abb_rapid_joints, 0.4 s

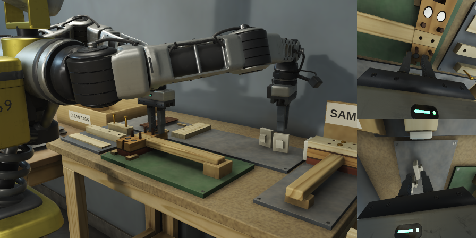R joints 98 30 -108 45 104 -86 -89, 599 -311 948, 0 0 -100, -98 -21 0, 25. L joints 105 12 -108 98 -77 74 -98, 394 -10 928, 0 0 -100, 0 100 0, 26. Torso joints 387. Base. Camera -303 -725 1220, 72 65 -26, 67 -75 -1
T_ROB_R: MoveAbsJ [98.4,30.5,-107.6,45.3,104.4,-85.6,-89.2], vmax, fine, tool0;
T_ROB_R: g_MoveTo 24.6;
T_ROB_L: MoveAbsJ [105.1,11.6,-107.6,97.9,-76.9,74.1,-97.6], vmax, fine, tool0;
T_ROB_L: g_MoveTo 25.9;
Set_torso [386.7];
Set_base [0.0,0.0,0.0];

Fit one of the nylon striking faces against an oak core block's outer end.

T_ROB_R: MoveAbsJ [95.9,30.9,-107.5,46.1,103.6,-83.2,-88.8], vmax, fine, tool0;
T_ROB_L: MoveAbsJ [108.7,16.5,-105.9,93.7,-72.6,78.9,-106.8], vmax, fine, tool0;
T_ROB_L: g_MoveTo 66.5;
Set_base [-0.1,0.0,0.0];
